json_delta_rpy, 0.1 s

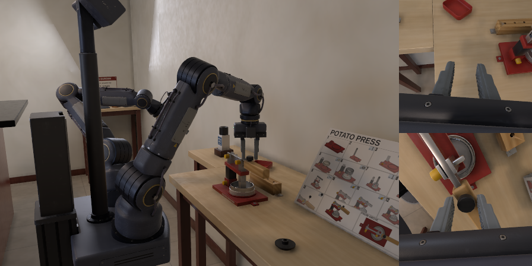R 493 -86 172, 1 0 -100, 90 -44 0, 33. L 384 267 217, 75 -16 -64, -21 -98 0, 31. Base. Camera -160 -1110 500, 40 90 -20, 91 -41 -2

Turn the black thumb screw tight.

{"right": {"position": {"x": 0.7, "y": 0.2, "z": -0.3}, "rotation": {"roll": -0.1, "pitch": 0.0, "yaw": 11.9}}, "left": {"position": {"x": 0.1, "y": -0.4, "z": 0.0}}}
